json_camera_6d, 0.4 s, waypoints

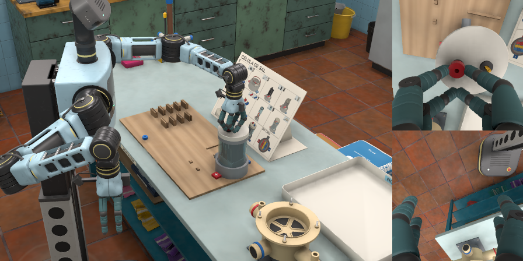R -224 219 1395, 0 84 54, -10 -53 84, 112, tips 19 -66 131, 19 66 131, -19 66 131, -19 -66 131. L 135 -10 1930, 0 84 53, 77 -34 54, 17, tips 19 15 131, 19 -18 131, -19 -6 127, -19 4 127. Base. Camera 1248, 0 -85 -53
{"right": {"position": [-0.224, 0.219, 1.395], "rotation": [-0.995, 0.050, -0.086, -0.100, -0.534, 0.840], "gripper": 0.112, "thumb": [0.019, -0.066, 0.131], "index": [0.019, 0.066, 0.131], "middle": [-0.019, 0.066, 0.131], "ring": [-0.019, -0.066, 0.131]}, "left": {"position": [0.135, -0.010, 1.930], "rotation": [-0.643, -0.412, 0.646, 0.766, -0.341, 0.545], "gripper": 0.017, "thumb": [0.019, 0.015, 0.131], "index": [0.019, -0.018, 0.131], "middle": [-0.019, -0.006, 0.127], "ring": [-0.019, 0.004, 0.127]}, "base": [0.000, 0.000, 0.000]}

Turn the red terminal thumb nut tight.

{"right": {"position": [-0.224, 0.219, 1.395], "rotation": [-0.995, 0.052, -0.085, -0.099, -0.532, 0.841], "gripper": 0.112, "thumb": [0.019, -0.066, 0.131], "index": [0.019, 0.066, 0.131], "middle": [-0.019, 0.066, 0.131], "ring": [-0.019, -0.066, 0.131]}, "left": {"position": [0.115, -0.008, 1.928], "rotation": [0.424, -0.478, 0.769, 0.905, 0.230, -0.357], "gripper": 0.002, "thumb": [0.019, -0.002, 0.123], "index": [0.019, 0.010, 0.118], "middle": [-0.019, 0.007, 0.120], "ring": [-0.019, -0.009, 0.119]}, "base": [0.000, 0.000, 0.000]}
